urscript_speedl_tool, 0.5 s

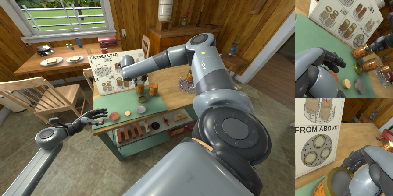R -56 450 601, -3 100 2, 67 1 74, 64, tips 17 6 124, 27 86 124, 6 86 124, -14 43 56. L -243 458 300, 98 11 15, 18 -32 -93, 88, tips 17 5 123, 28 -99 124, 6 -100 125, -17 -99 121. Base. Head -37 46. Camera 564, 0 72 69, 100 0 0

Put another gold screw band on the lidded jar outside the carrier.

speedl(in_tool([0.001, 0.000, 0.001, -0.01, 0.01, 1.89]), a=5) # right
rq_move(126) # right
set_thumb([0.000, 0.000, 0.000]) # right
set_index([0.000, 0.000, 0.000]) # right
set_middle([0.000, 0.000, 0.000]) # right
set_ring([0.000, 0.000, 0.000]) # right
speedl(in_tool([0.000, 0.000, 0.000, 0.00, 0.00, 0.00]), a=5) # left
rq_move(21) # left
set_thumb([0.000, 0.000, 0.000]) # left
set_index([0.000, 0.000, 0.000]) # left
set_middle([0.000, 0.000, 0.000]) # left
set_ring([0.000, 0.000, 0.000]) # left
set_base([0.000, 0.000, 0.000])
set_head([0.00, 0.00])
